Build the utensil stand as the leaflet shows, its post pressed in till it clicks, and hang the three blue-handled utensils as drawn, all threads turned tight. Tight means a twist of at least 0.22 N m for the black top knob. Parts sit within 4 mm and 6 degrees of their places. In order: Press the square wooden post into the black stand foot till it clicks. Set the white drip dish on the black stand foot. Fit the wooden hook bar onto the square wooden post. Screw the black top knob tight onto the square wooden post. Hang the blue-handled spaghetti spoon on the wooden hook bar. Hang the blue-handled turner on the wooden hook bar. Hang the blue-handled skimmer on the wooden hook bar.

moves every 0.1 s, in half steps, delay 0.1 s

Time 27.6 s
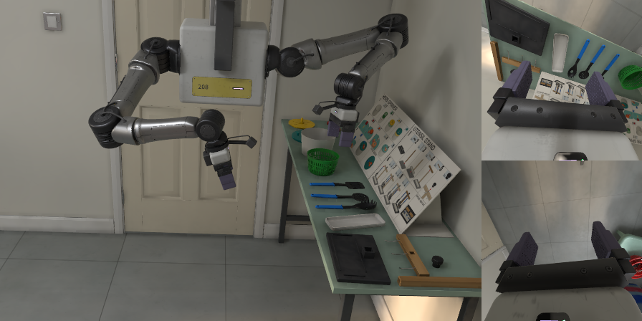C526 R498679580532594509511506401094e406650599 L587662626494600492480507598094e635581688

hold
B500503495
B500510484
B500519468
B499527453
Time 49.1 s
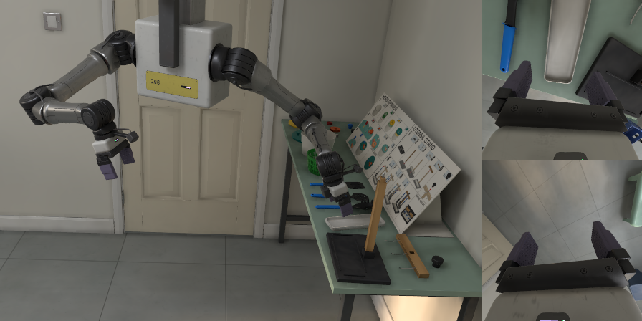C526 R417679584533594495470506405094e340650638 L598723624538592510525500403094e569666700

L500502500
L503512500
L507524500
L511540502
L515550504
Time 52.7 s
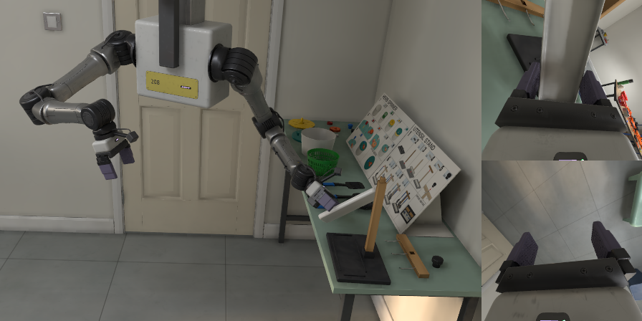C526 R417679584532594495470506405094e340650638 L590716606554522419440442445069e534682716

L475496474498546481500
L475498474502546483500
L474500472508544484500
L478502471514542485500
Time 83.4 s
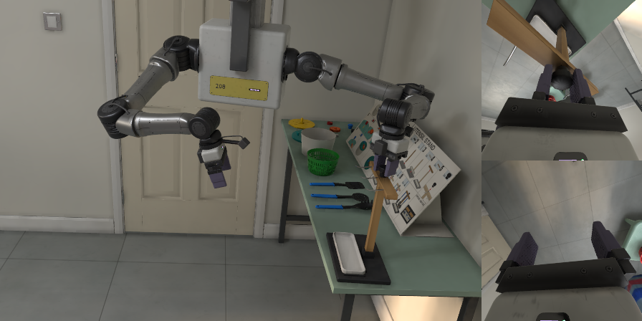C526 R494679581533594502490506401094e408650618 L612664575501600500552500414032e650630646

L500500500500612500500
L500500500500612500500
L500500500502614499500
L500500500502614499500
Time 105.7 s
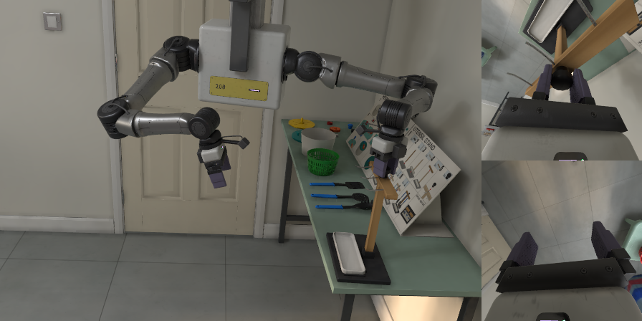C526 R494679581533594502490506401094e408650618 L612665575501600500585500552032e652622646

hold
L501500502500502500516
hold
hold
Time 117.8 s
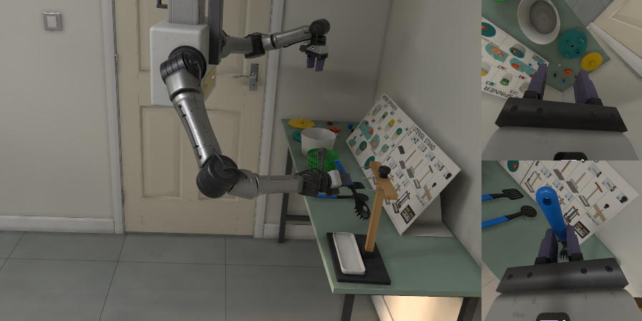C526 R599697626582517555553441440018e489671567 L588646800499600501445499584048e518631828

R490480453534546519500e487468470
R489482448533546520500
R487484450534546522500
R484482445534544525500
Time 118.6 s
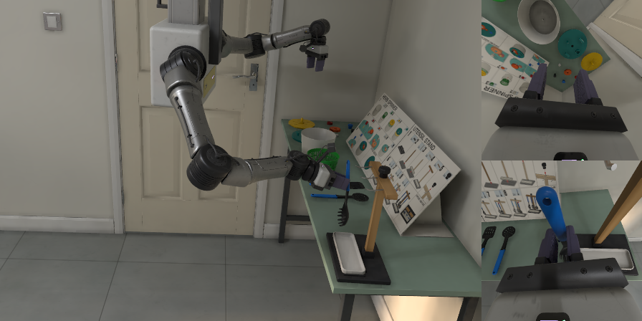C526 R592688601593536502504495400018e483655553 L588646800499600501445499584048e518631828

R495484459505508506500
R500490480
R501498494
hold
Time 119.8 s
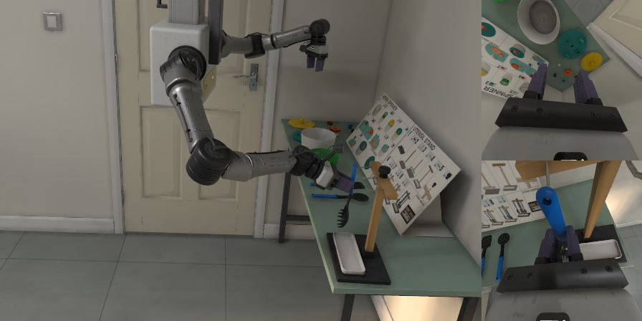C526 R595686594591541497497499400018e484652552 L588646800499600501445499584048e518631828

R517504500
R517504500
R513504500
R507502500
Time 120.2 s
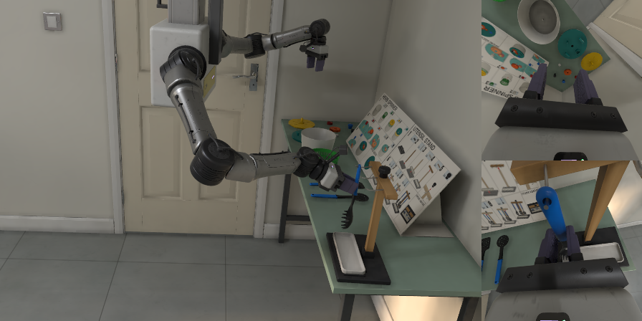C526 R598687594591541498498499400018e487653554 L588646800499600501445499584048e518631828

hold
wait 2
R500500500500500500522
hold
hold
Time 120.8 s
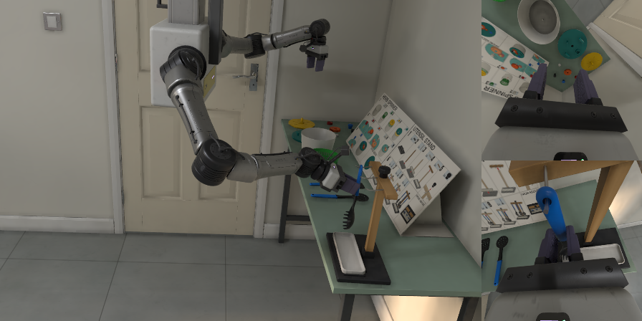C526 R599687594591541497498499400018e488653554 L588646800499600501445499584048e518631828

hold
hold
hold
hold
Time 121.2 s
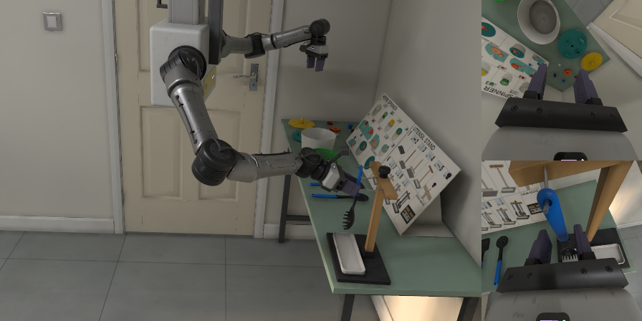C526 R599687594591541497498499400040e488653554 L588646800499600501445499584048e518631828

hold
R490496500
R476490501
R463484507506502501504
R456482521512504503500
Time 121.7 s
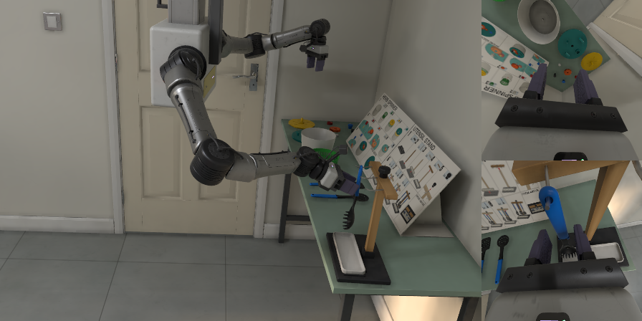C526 R597686594591541497497499400040e486653553 L588646800499600501445499584048e518631828

R463490540524510505500
R482502556540516507500
R499512566553522511500
R505516564556524511500
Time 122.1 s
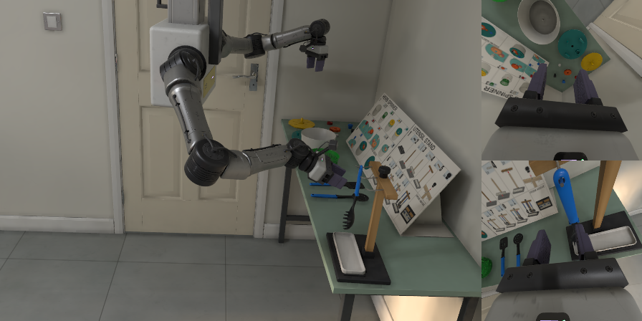C526 R589685603589546499488523403044e485656555 L588646800499600501445499584048e518631828

R506516558554526512500
R506516555554526515500
R508516554554528515500
R507518552551528515500
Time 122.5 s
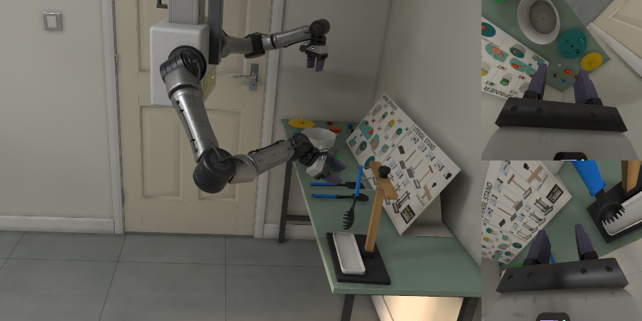C526 R590688615585553502469553421044e489664561 L588646800499600501445499584048e518631828

R505518551551530515500
R506516548549532516500
R507516550548532517500
R507516550548532517500
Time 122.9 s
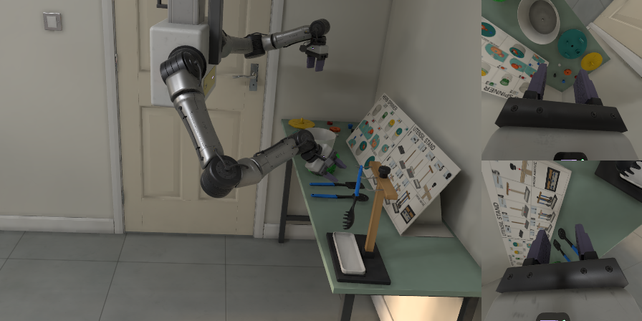C526 R591692626579562506447572456044e493673571 L588646800499600501445499584048e518631828

R506518548546534518500
R506518548544536519500
R507518550544538519500
R508518551542540519500
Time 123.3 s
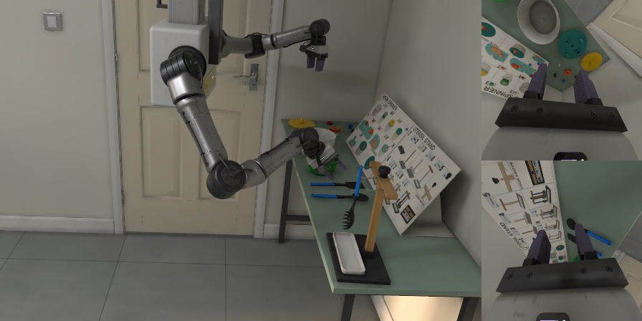C526 R593695637571570509430572498044e497682584 L588646800499600501445499584048e518631828

R507518552540542520500
R507518552537542520500
R507518552536544521500
R507518552534546519500e511526589
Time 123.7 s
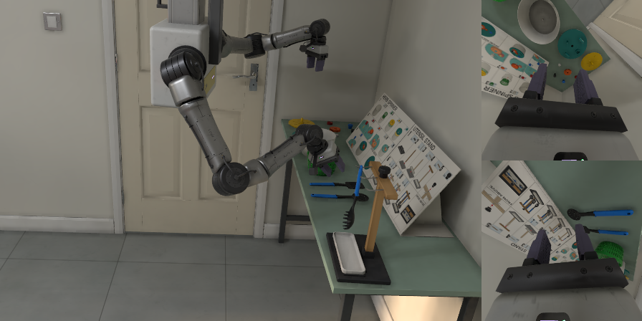C526 R595700649562578511427552545044e501690605 L588646800499600501445499584048e518631828

R506520555532546519500
R506522558530548520500
R505520561529550518500
R505522564528552517500
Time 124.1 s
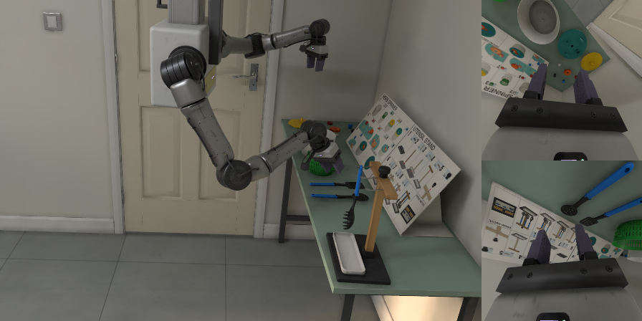C526 R596704660554584510441530575044e503693620 L588646800499600501445499584048e518631828

R504524569524554515500
R503526575521556514500
R500526580518550511500
R495526584514542509500e505486571
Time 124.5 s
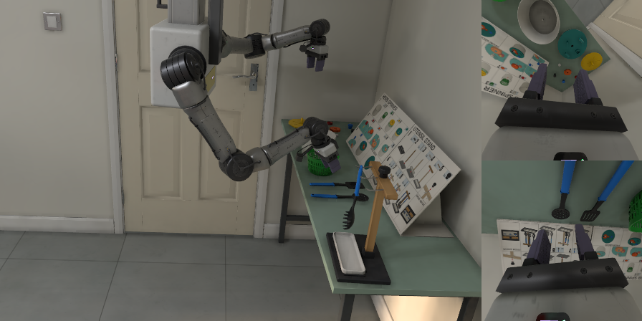C526 R596709675547588505474508596044e504693640 L588646800499600501445499584048e518631828

R491524572509530506500e508488541
R488516551e505494516
R490508530e501498502
R494502512500500500500e502498499
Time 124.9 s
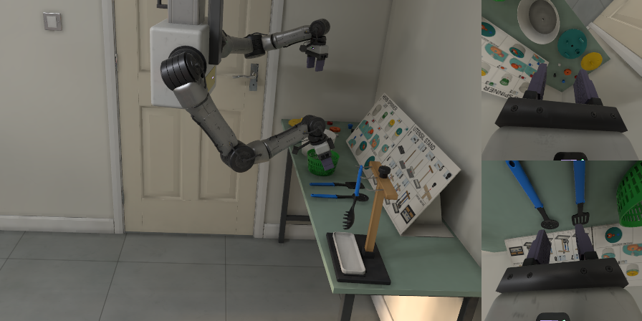C526 R595714690543590502496500600044e505691651 L588646800499600501445499584048e518631828

hold
hold
hold
R500500500e506500491
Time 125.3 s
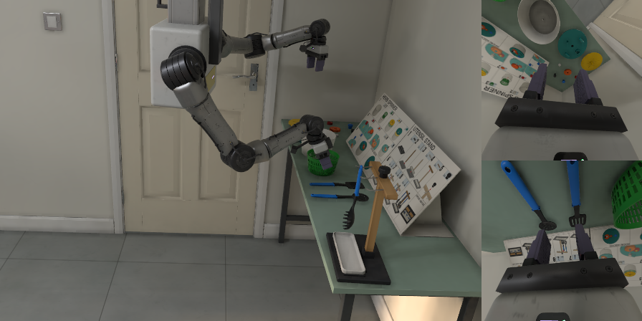C526 R594714692543590502496500600044e505691651 L588646800499600501445499584048e518631828

Re514496475
Re519494466
hold
hold
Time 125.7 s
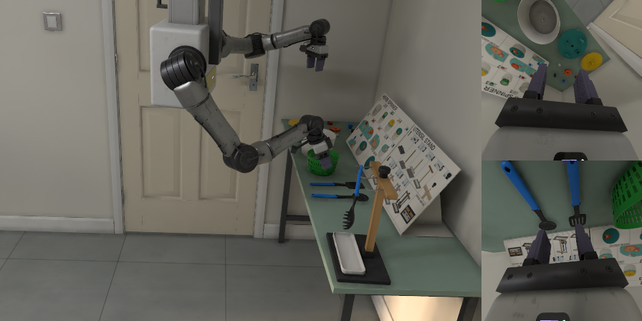C526 R594714691544590501496500600044e508690646 L588646800499600501445499584048e518631828

hold
B500500503
B501500512
B501500523
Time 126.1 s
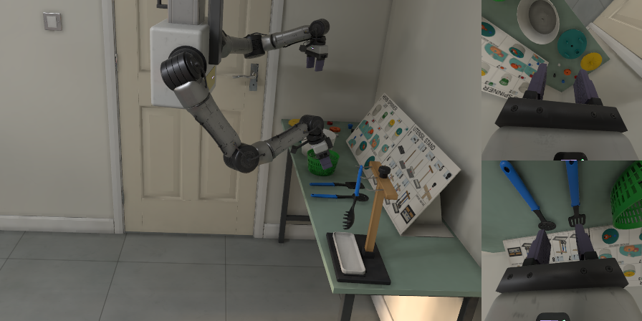C526 R594714692543590502495500600044e508690646 L587646801499600501445499583048e518631829

B501500525
B501500515
hold
R502500496
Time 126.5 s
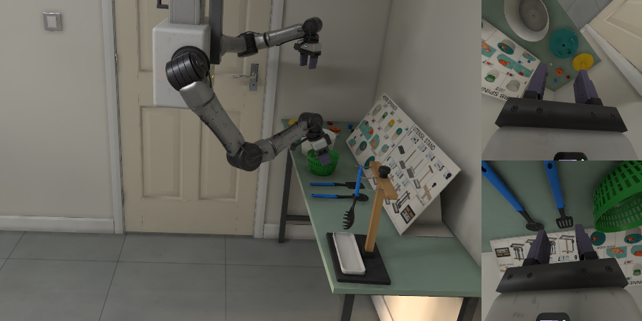C526 R594714701543590504490500599044e511690649 L581646808499600501440499580048e510631832

hold
hold
hold
hold
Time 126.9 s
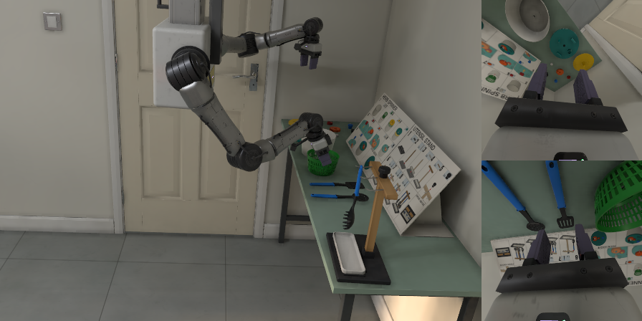C526 R594714700543590504490500599044e511690649 L581646808499600501440499580048e510631832

R503512500
R506528501
R508548501
R510560500
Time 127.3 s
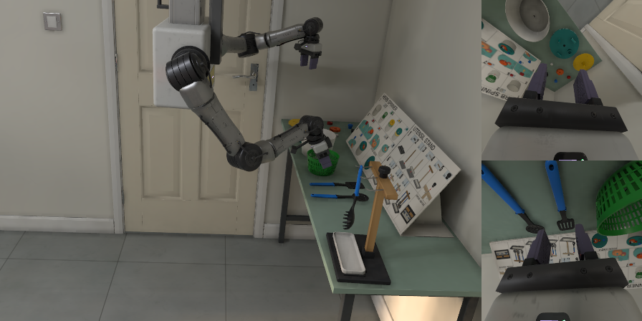C526 R595718700543590504490500599044e511690649 L582646808499600501440499580048e510631832

R513566500
R514564502
R517556502
R518546501502500499460
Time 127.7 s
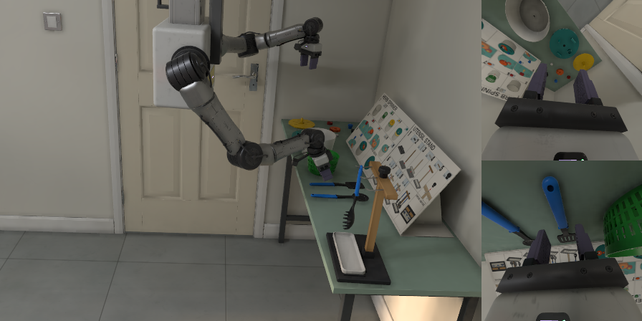C526 R598733701543590504490500599044e511689651 L582646808499600501440499580048e510631832

R516532501500500500460
R510520500500500500460
R503510500
R500504500
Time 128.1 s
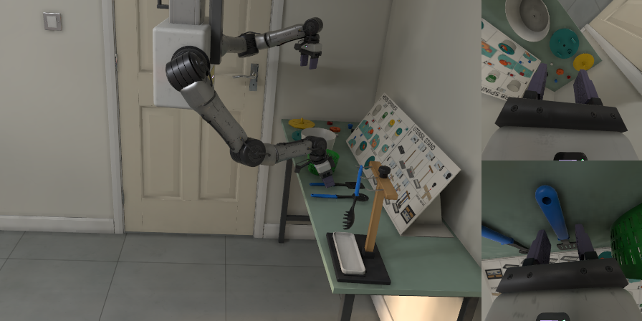C526 R601739701543590504490500600044e514687653 L582646808499600501440499580048e510631832

hold
hold
hold
R500498500500500500465
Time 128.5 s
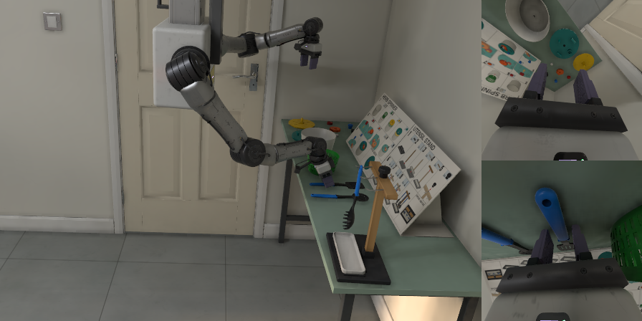C526 R601739701543590504490500600030e514687653 L582646808499600501440499580048e510631832

hold
hold
hold
R499486498
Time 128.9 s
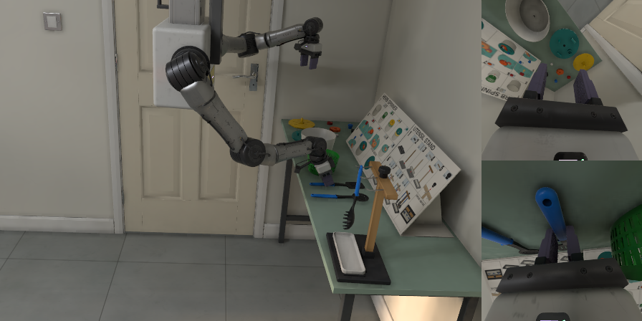C526 R601739701543590504490500600018e514687653 L582646808499600501440499580048e510631832

R499468496499498498500
R496450478495492496500
R491440457487484492500
R484440432479472488500
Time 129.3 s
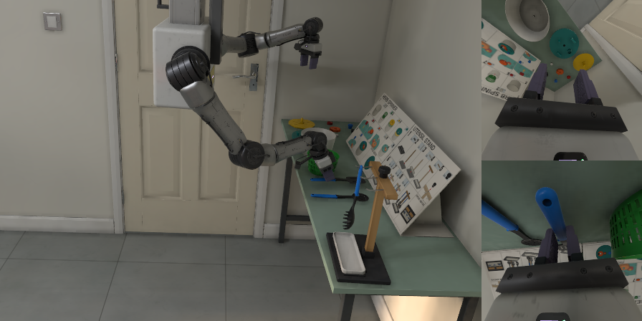C526 R600729696546589503484505599018e512690647 L582646808499600501440499580048e510631832

R481442414471464484500e486518398
R481448404464458482500
R483454403461454481500
R481460407458454484500
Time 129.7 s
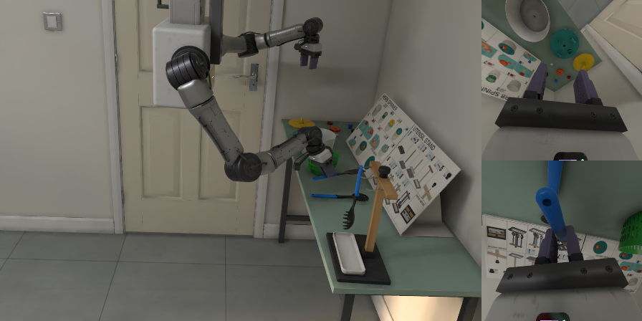C526 R596718679556583498461528588018e510692630 L582646808499600501440499580048e510631832

R481466412456454485500
R485468416455456486500
R487470420453456487500
R488472424453458487500
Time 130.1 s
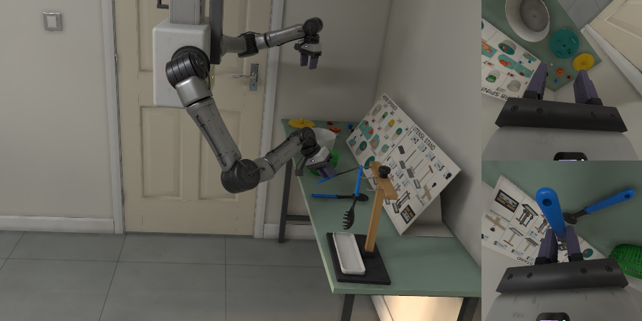C526 R593711660566575493441558556018e508689607 L582646808499600501440499580048e510631832

R487474425453460487500
R488474427453460490500
R488476427450460493500
R489476428450462493500
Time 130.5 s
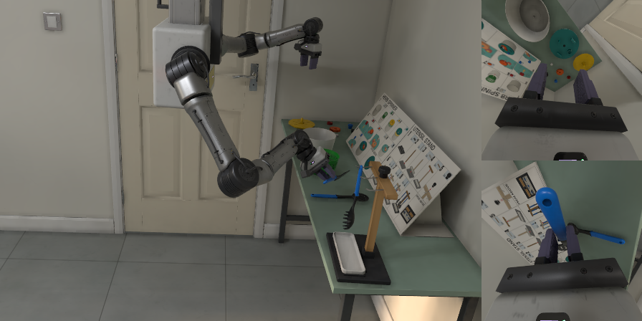C526 R590705644575565490436576511018e506681587 L581646808499600501440499580048e510631832

R489476428450462493500
R489478428451462494500
R489478428449462495500
R489478428446464495500e478434437
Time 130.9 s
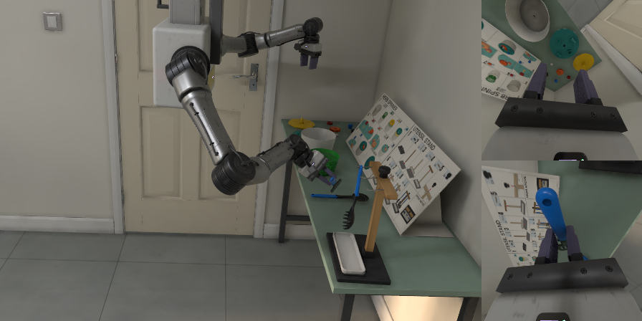C526 R587699626582556489445572458018e500665566 L582646808499600501440499580048e510631832

R489480428448464497500
R491478424448464497500
R491478422448466497500
R492478419448466497500
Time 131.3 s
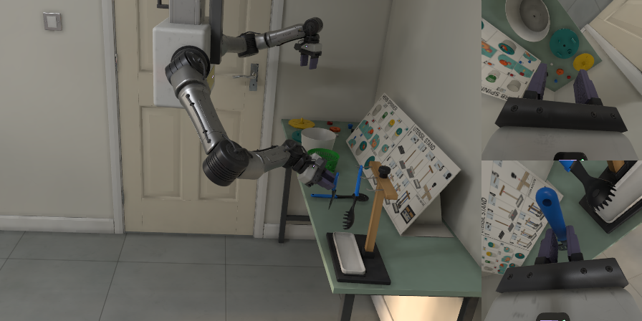C526 R585695612586550491461553424018e496655557 L582646808499600501440499580048e510631832

R492478416446466498500
R495476409446466498500
R500474403449466498500
R509476401460474500500
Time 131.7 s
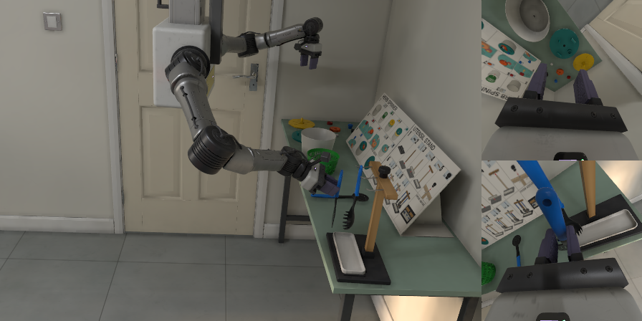C526 R584690593589545494485518403018e486641547 L582646808499600501440499580048e510631832

R519478408470482500500
R528484437484490499500
R531492464
R520498487
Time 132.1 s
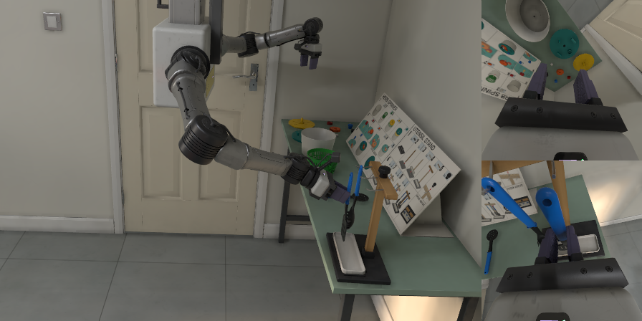C526 R589686576590544497497499400018e481633543 L582646808499600501440499580048e510631832

R508500497
hold
hold
R504500499
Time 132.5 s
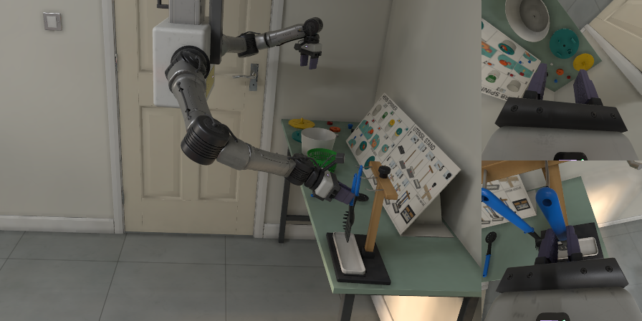C526 R591686575590544497497499400018e482633544 L581646808499600501440499580048e510631832

R510500500
R514500499
R514502499
R513502500
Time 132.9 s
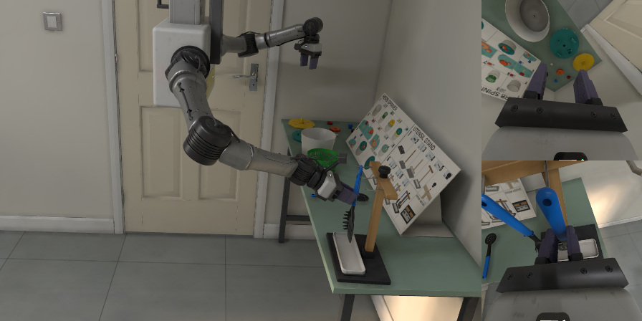C526 R593686575590544497497499400018e483633544 L582646808499600501440499580048e510631832

R514502499
R516504498
R517504500
R516504501
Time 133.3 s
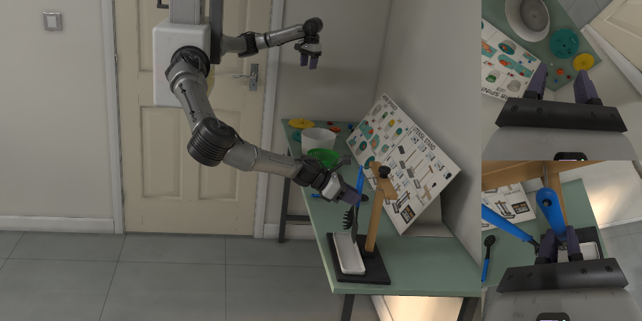C526 R597687575590544497497500400018e487635546 L582646808499600501440499580048e510631832

R513504500
R507502500
hold
hold
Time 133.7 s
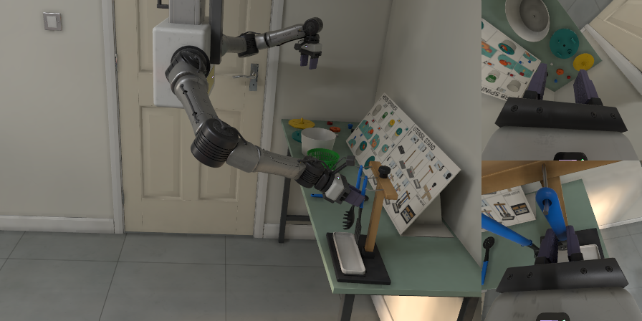C526 R598688575590544497497500400018e488636546 L582646808499600501440499580048e510631832

hold
R500500500500500500522
hold
hold
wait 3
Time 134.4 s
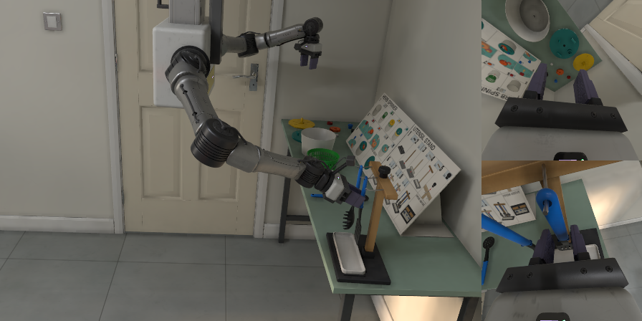C526 R598688575590544497497500400035e488636546 L582646808499600501440499580048e510631832

hold
hold
R493496500
R478488501
R463482507503502500504
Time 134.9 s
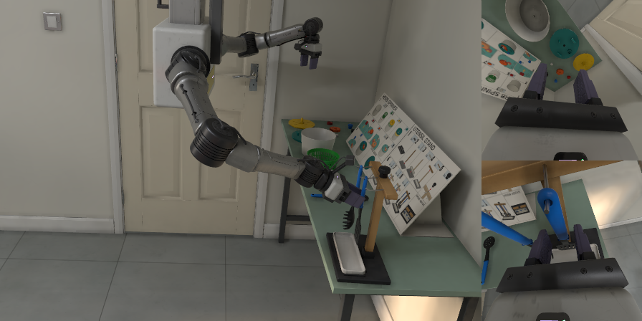C526 R596686575590544497497500400040e486635545 L582646808499600501440499580048e510631832

R453478520508504501500
R458486541521510502500
R475500561541518505500
R493510570552526506500
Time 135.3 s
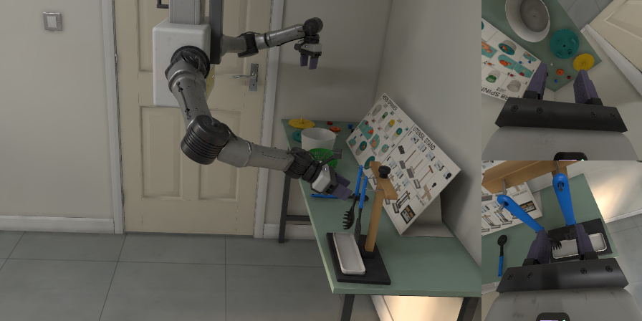C526 R588684581589545497491511401044e482633544 L581646808499600501440499580048e510631832

R501512572553528508500
R502514566553528508500e536526518
R503516560552530509500e533528518
R503516558552530509500
